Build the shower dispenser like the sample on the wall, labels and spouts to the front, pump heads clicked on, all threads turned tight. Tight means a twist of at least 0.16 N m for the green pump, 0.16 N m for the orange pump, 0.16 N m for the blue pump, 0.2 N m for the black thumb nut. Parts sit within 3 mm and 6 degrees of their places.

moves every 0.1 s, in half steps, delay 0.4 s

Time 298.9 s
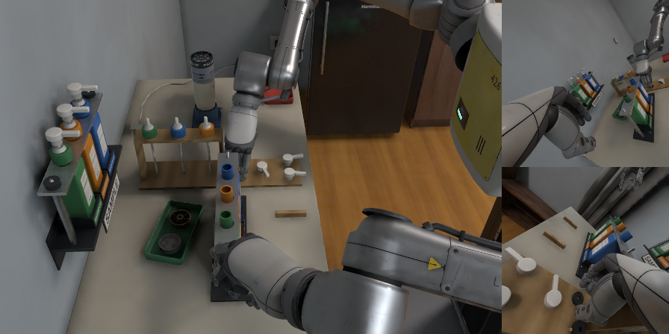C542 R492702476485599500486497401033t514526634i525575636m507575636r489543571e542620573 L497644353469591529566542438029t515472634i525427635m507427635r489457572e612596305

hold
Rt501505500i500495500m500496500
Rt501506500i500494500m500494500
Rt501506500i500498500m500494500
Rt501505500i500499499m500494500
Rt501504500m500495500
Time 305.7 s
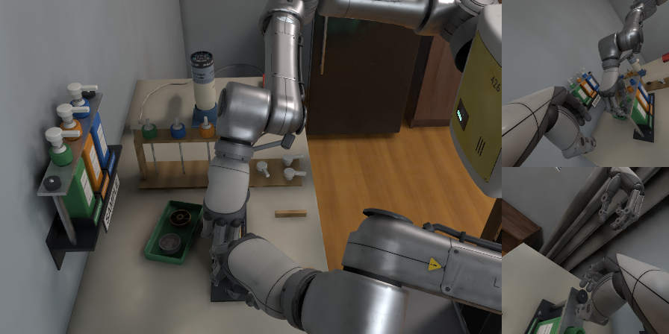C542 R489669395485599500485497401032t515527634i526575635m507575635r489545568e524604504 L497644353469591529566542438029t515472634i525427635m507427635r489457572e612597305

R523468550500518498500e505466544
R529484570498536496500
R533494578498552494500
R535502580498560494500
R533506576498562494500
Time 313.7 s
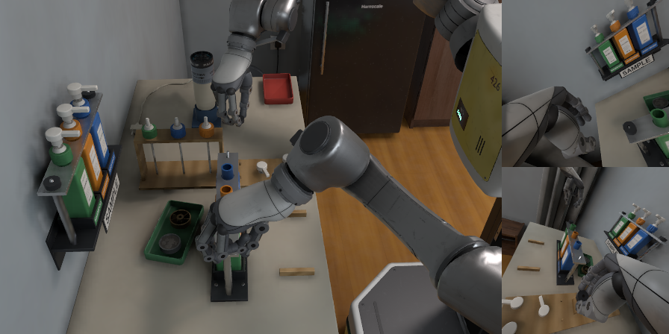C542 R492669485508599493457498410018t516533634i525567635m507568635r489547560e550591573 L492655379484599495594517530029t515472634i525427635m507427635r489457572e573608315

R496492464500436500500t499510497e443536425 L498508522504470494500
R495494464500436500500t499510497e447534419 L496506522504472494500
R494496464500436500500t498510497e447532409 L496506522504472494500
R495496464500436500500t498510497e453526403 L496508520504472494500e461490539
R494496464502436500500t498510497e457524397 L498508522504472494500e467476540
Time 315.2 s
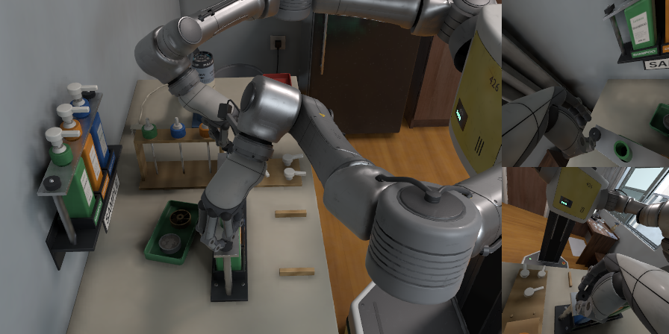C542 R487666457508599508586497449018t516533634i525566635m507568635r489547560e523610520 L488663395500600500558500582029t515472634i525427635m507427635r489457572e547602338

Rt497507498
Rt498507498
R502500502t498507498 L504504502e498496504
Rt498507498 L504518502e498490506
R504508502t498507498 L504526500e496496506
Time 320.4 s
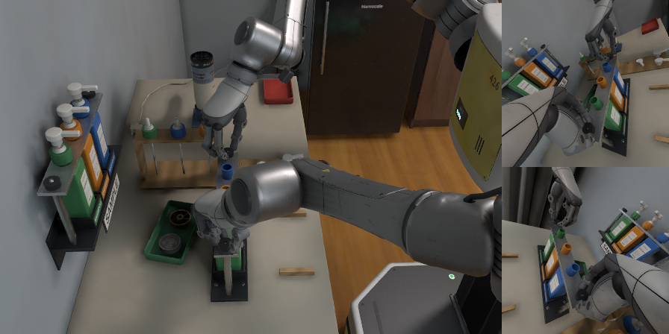C542 R487670458501600500418501442018t516534634i526568635m507567635r489547560e537585551 L489670394499600499556500417017t516466634i526433635m507433635r489454560e569590322

R502498498502608500500t500515496m500494498 L502498500500608498500t500488497
R502498498502610502500t500515496e478486386 L502498500500610498500t500488497
R502498498504610502500t500516495i499494498 L502498500500610498500t500488497
R502498498504604500500t500516495m500495498 L502498500498604498500t500488496e425528583
R502498498504586500500t500516495 L502500500498586498500t500487496e441510575
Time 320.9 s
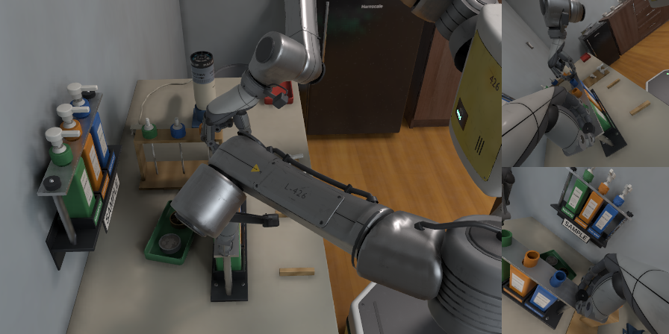C542 R487670457501600499401501513018t516532634i526566635m506566634r489547560e532584536 L488670394499600500485500401017t516466633i526433635m507432635r489454560e556605327

R502498498502562500500t500516495 L502498502498560500500t500487496
R502498498502532500500t500516495 L502498500498532500500t500488497
Rt500515495 L502498500t500487496
Rt500515496 Lt500487496
Rt500515496 Lt500487496
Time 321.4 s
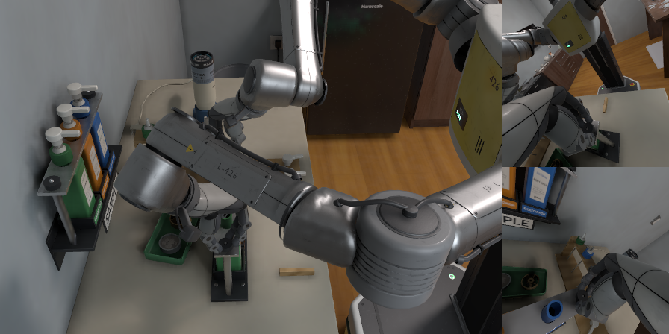C542 R487670457500600499441501581018t516533634i526566635m506566635r489547560e529584514 L488670394500600501418501442017t516466634i526433635m507433635r489454560e542610343

R500498500500498500500t500510498i499495499m500496499 L502498500500496500500t500492498i499504499m500505498
R500498500500492500500t500502500i500499500m500499500 L502498500500490500500t500498500i500501500m500501500
R500498500500478500500t500500499i500501500m500501500 L502498500500476500500t500501500i500499500m500499500e506492492
R500496500500458498500t500500499 L502496500498456500500
R502496500500436498500t500500499i500501500m500501500e505494550 L502496500498434500500t500501500i500499500m500499500
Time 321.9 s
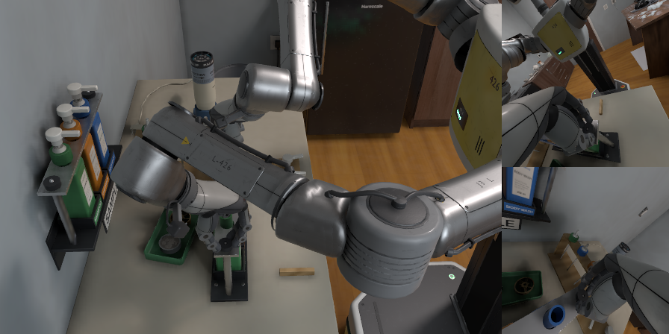C542 R487670457500600500444500583018t516533634i526567635m506567635r489547560e529584513 L488670394500600501416501446017t516466634i526433635m507433635r489454560e541610345

R502496502500414500500t500499500i500501500m500501500 L502496502500412502500i500499500
R504496502498398500500t499497500i500503500m500503499e513504596 L502496502500398502500t500503500i500497500m500498500e565478431
R504498504498390500500i500503500m500503499 L502496502502390502500m500498499
R502498504498392500500i500503500r500499501e519520604 L502496502502390502500m500498499e573462443
R502500504498396500500i500502500r500498505 L502496502502392502500m500499500
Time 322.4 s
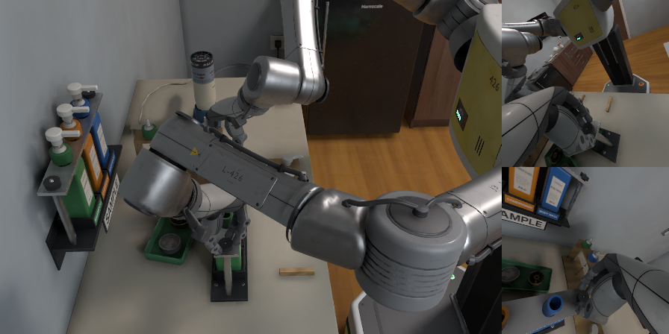C542 R487669457501600501414500551022t515531634i526569635m506570635r489547560e530583523 L488670394500600499447500415022t515468634i526431635m507430636r489454560e548607336

R502498504498400500500m500501501r500497507e521516576 L502496502502398502500r500501501
R500498506496410500500r500498507 L502496504502408504500t500501500r500502505e542444489
R500498504496420500500i500501500r500499506 L504496504502420504500r500501506e528446500
R502500502498426498500e514466496 L506496506502428502500i499500500r500501505e518462504
R500498502498434498500 L506496506502434502500i499499500r500501504
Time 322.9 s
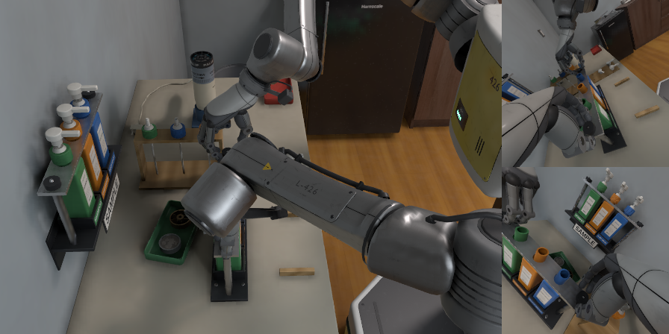C542 R487669457500600502408501460028t515528634i526573635m506573635r489545565e535586547 L488670394501600498538498408027t515471634i526428635m507427635r489454560e565596323

R498494500498440500500r500500501 L504498504502438502500r500501504
R498496500498444502500e490514496 L502498502502442502500m500499500r500501504
R500498500500440502500e474586532 L502498504502438502500t500501500
R502502504502426498500t500500501e461634537 L500498506500426502500
R502500506500414498500 L500498506500414502500
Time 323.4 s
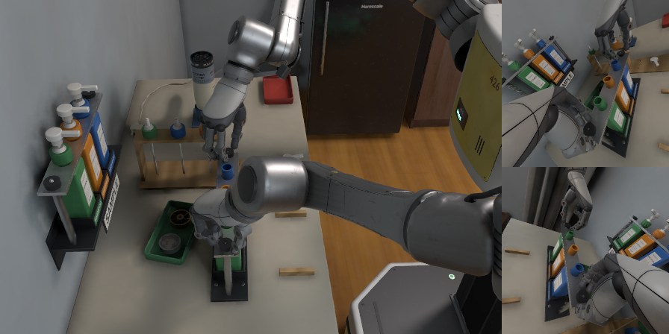C542 R487669457500600501455500411029t515528634i526573635m506573635r489543571e539578547 L488669394501600499588499453028t515471634i525427635m507427635r489456569e570589322

R504498504500402498500 L500498504500404500500e443492549
R504498502500394498500 L504498502500396500500
R504498500500390498500e457562409 L504498502498392500500e423482583
R504498500500390498500 L502498502498390500500
R504498502502390500500e468528380 L502498502498390498500e429486595
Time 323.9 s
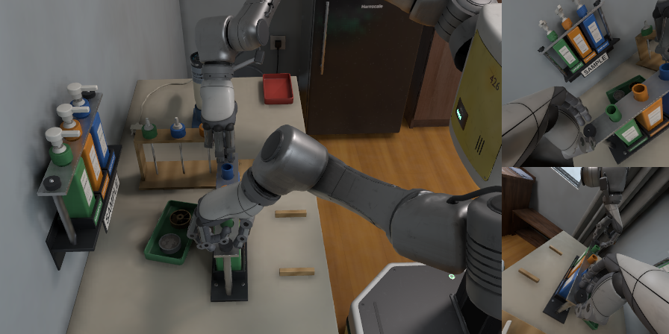C542 R486669457499600500525501403029t515528635i526573635m506573635r489543571e531603550 L488669394500600501597500524029t515472634i525427635m507426635r489457571e563592327

R504500502504390500500e476510372 L504498502498392498500
R504500502504410500500 L506498504498412498500
R504500502504440500500 L506500504498440498500
R504500502504470500500 L506500504498470498500
R502498502504488500500 L504498504498488498500
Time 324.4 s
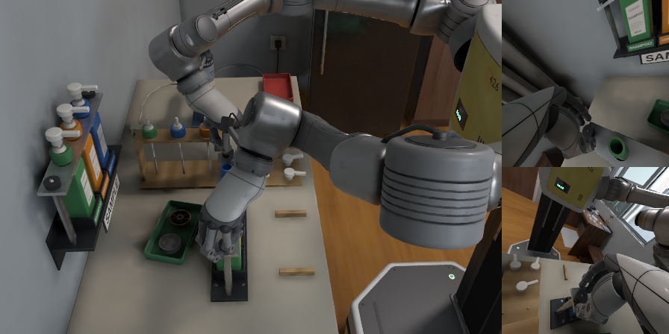C542 R486669457500600498591500458029t515528635i526574635m506573635r489543571e523612526 L488669394499600501543500590029t515472634i525427635m507426635r489457571e546588347

hold
hold
R504500502502502502500t500502500i500499500m500499500 L502500502502504498500m500501500
R504502504502504502500t501506500i500496500m500495500 L502500502502506498500t501496500i500503500m500505500
R504500504500508502500i500495500 L502500500500510500500i500504500
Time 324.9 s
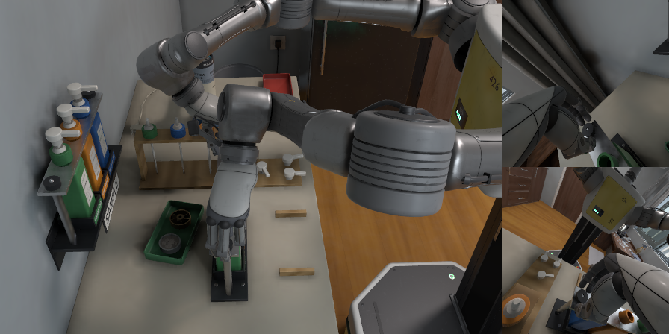C542 R487670457501600500599499485029t515528635i526574635m506573635r489543571e522613517 L488670395500600500516500599029t515472634i525427635m507426635r489457571e542588353

R502498502500516500500t501506500i500495500m500495500 L502498500500516500500m500505500
R502498502500532500500t500500499i500495500m500496500e502498520 L504498502500532500500t500497500i500504500m500505500
R504498502500552500500t501506498i499499499m500497498 L504498502500552500500t500501500i500504500m500501500
R504498504500576502500t501513496i499497498m500495497r500500497e511492574 L504498502500576500500i500501500m500501499
R502498504498596502500t502518495i499495498m500492496e519484594 L502498502500596500500t500495499m500504499e547508431
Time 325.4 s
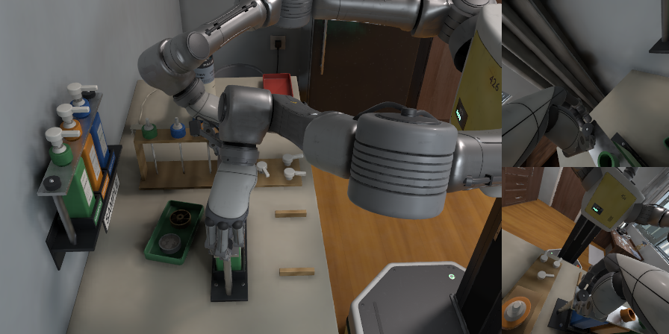C542 R487670457500600500598501479020t515532635i526569635m506569636r489543571e522613519 L488670394501600500523500597022t515469634i525430635m507431635r489457571e543588352

R504498504498608500500t501516495r500500497 L504498502502606502500t501488497i499503498m500506497r500500497
R504498504498610500500t501514496r500500497e535462596 L506498500502608502500t501484496i499506498m499508497e567516417
R504498502498610500500t501514496i498494498r500500497 L504498500502610500500t501486496r500500497
R504498502498606502500t501514496r500500497e541426561 L504496500502608500500t501487496i499507498r500500497
R504498502498594502500t501514495r500501497 L502496500502594502500t500488496m500508497r500500497
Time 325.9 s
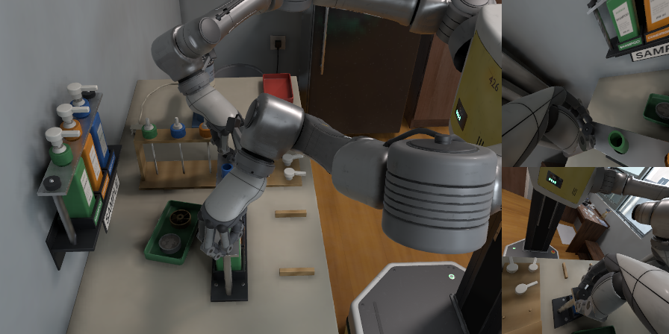C542 R487670458500600502553502415017t516535634i526568635m507568635r489544568e526609538 L489670395501600499585499552018t516467634i525432635m507433635r489457569e553590337

R504498502498580502500t501514495r500501497e532406500 L502496500504580502500t500488497r500499497
R502498502498572502500t501514496r500501497 L502498500502570500500t500489497r500499497
R502498502498566502500t501514496 L502498500502564500500t500488497r500499497e514478500
R504498502498558500500t500514496r500501498e512468488 L502498500502560500500t500488497r500499497
R506498502498556500500t500515496e494538528 L502498500502556500500t500488497
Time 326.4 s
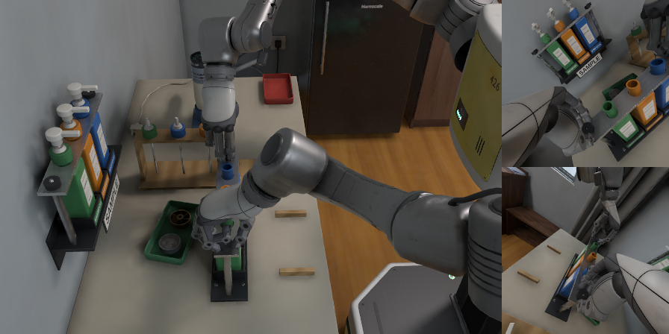C542 R487670458501600502479502402017t516535634i525568635m507568635r489544563e536589550 L489670395501600499597499477017t516466633i525432635m506433635r489457565e567592323

R504500502498558502500t500514496r500502499 L500498500500556500500t499489497i499508498r500499499
R502498502500562502500t500514496 L500498500500560500500t499489496r500498499e482512508
R502498500500566500500t500513496 L500498500500566500500t499488496e474552496
R502498498500572500500t500513496i499492498 L502498498500570498500t499487496e468576492
R502498500500586500500t500513496 L502498500500584498500t499488496
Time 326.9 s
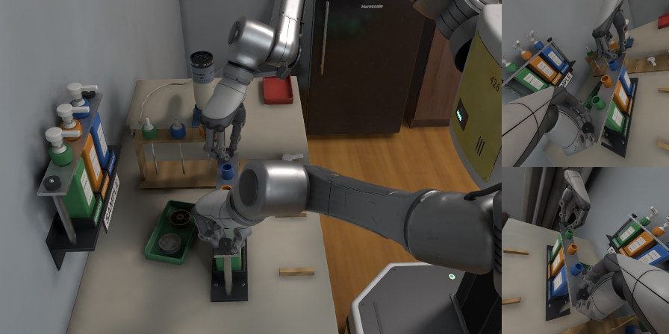C542 R487670458501600501432501427017t516535634i526569635m506568635r489546560e538583551 L489670394500600499571499430017t516466634i525432635m506434635r489455561e569586324

R500498500500598500500t500513496i499493498 L502498500500598498500t499488497
R500498500502606500500t500513496 L502498500502608498500t499489497e423554549
R500498500502610500500t500514495 L500498500500610498500t499488497
R502498500502610500500t500515496e479492390 L500498502500610498500t499489497e417536579
R502498502502608500500t500515496i499495499m500494498 L502498502498606498500t499489497
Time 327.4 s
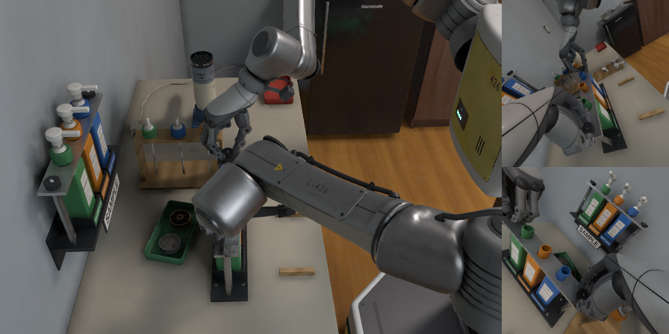C542 R487670458502600499401501488017t516535634i526568635m507568635r489547560e534586543 L489670394499600499510499400017t516466633i526432635m506433635r489453560e561601325

R502498500504592500500t500515496e491498406 L502498502498590498500t498489497
R502498500504570500500t500516495e497494424 L502498502498570498500t498488496e453506565
R502498502502540500500t500516495 L502496502498540498500t498488496
R502498502t500515495 L502496502496516498500t498488496
Rt500515495 Lt498488496
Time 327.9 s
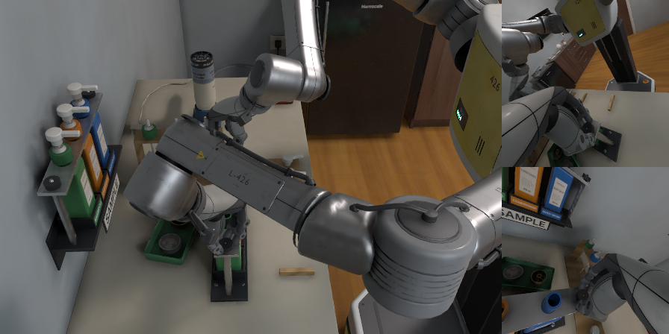C542 R487670457500600498431501572017t516534634i526567635m507567635r489547560e530584518 L488670394499600501426500432017t516466634i526432635m506433635r489453560e544609340

Rt500515495 L502498502498500500500t498488496
Rt500512497i499496499m500495498 Lt498490497i499505498m500506497
R502498502500494498500t500505499i500499499m500498499 L502496500500492500500t499496499i500502499m500502499
R502498502500484498500t500499500i500501500m500501500 L502496500500482500500t500501500i500499500m500499500
R502496502500464498500 L502496502500464500500
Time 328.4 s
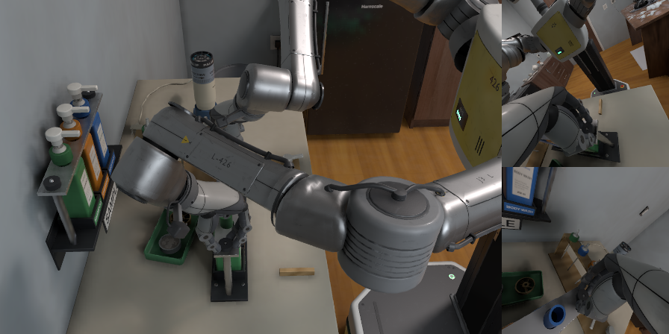C542 R487670457500600499445500583017t516534634i526567635m507567635r489547560e530583513 L488670394500600500415500447017t516466633i526433635m506434635r489453560e541608345

R502496502500444500500i500501500m500501500 L502494502500444502500t500501500e526486466
R502496502500420500500t500500499i500501500m500501500e507498570 L504494502500418502500t500501500i500499500m500499500
R504498504498400500500t500498500i500503500m500503500 L504494502500400500500t500502500i500498500m500498500
R504498504498392498500t500497500i500503500m500504500e515512604 L502496502500392500500t500503500i500497500m500498500e567474435
R502500504498390498500 L502496502502390502500t500502500m500498499
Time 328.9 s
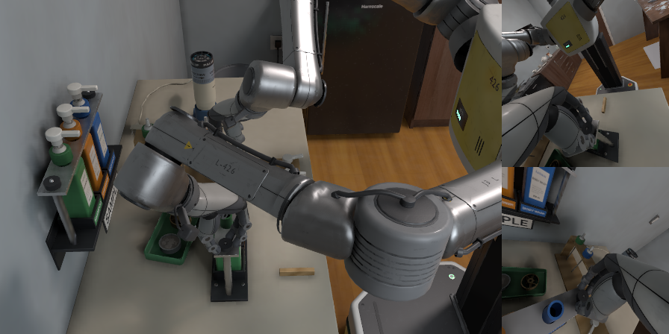C542 R487670457500600500427500568021t515531634i526568635m507569635r489547560e530583518 L488670394500600500430500428020t516468634i526431635m506431635r489453560e544607341

R502498504498394500500i500502500r500498504e521520594 L502496502502392502500e569454453
R504500504498398500500r500499505 L502498500502396502500t500501500m500498500r500502505
R502498504498408500500r500499506 L502496502502408502500i500499500
R500498504498420500500r500499506e516498534 L504496504502422504500m501499500r500501506e530438504
R500498502496430498500i500501501r500499505 L504498504502430502500r500501505
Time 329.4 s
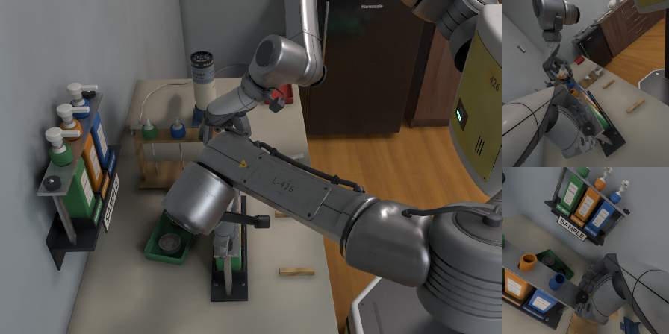C542 R487670457501600501401501483028t515528634i526572635m507573635r489546561e534585542 L488670394500600498515498401026t515471634i526428635m506428635r489453560e561598325

R500498502496436498500r500498504e512456482 L504496504502436502500r500501505e510464510
R500498502498442500500r500499502 L506498504502440502500
R498494500500446502500e498484480 L506498504500444502500r500501502
R500496500500446502500e482550516 L504500502500446502500
R504500500500438500500e469610542 L500498504500438502500
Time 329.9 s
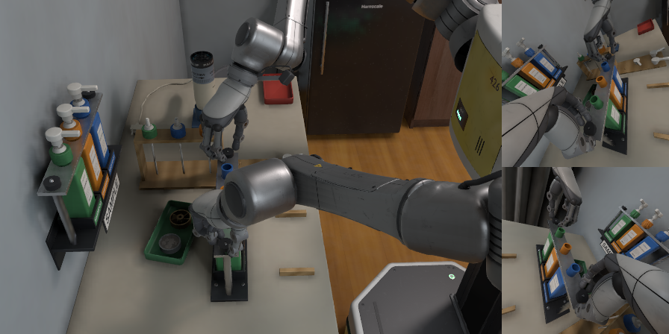C542 R487670458501600501441501420029t515528634i526574636m507573635r489544571e539581549 L488670394501600499579499438028t515471634i526427635m507427635r489456570e569585325

R504502504500422498500e461644535 L500498506500422500500
R504500506500408498500 L500498506500410500500
R504498504500398498500 L502498502500400500500e439490555
R504498500500392498500 L502498500500394500500
R504498500500390498500 L504498500498390500500e427480587
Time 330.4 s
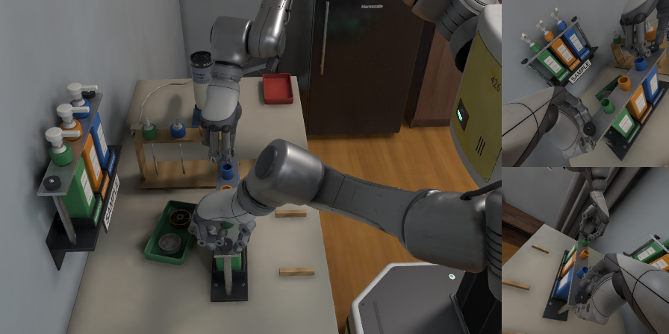C542 R487670457500600501486501401029t515528634i526574636m507573635r489544571e535595552 L488670394501600499599499485028t515471634i526427635m507427635r489457571e567588325

R502500500502388498500e464540383 L504498502498390500500
R502500502502390500500e470516376 L502496504496390498500
R504498500502396500500 L504496504498396498500
R504500502504420500500e489506408 L506500504498420498500
R504500502504448500500 L506502502498450498500
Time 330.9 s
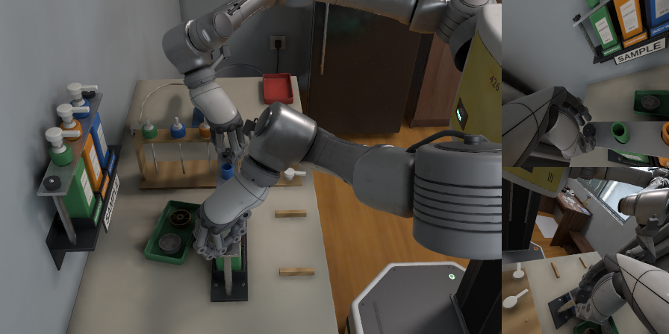C542 R487670457499600499579500438029t515528634i526574636m507573635r489544571e525613536 L488670394500600501563499577029t515472634i526427635m507427635r489457571e552585341

R502500502504476502500 L504500502498476498500
hold
hold
R502498504502500500500
hold
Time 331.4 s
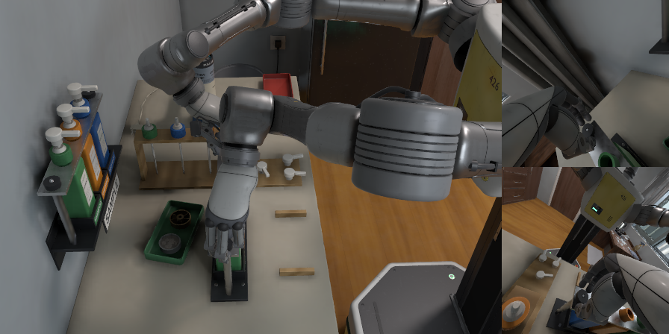C542 R487670457500600499599500485029t515528634i526574636m507573635r489544571e522614518 L488670394500600501517499599029t515472634i526427635m507427635r489457571e543584355

hold
R504498500500502500500t500502500i499496500m500498500 Li500501500m500501500
R504496500500504500500t501505500i499493500m500495500 L504496502500502500500t500497500i500504500m500504500
R502496502500508500500i500493499 L504496502500508500500
R502498502500516500500t501504500m500495500 L502498502500516500500i500504500m500504500
R502498502500532500500t500502500m500498500 L502498502500532500500t500497500i500504500m500504500
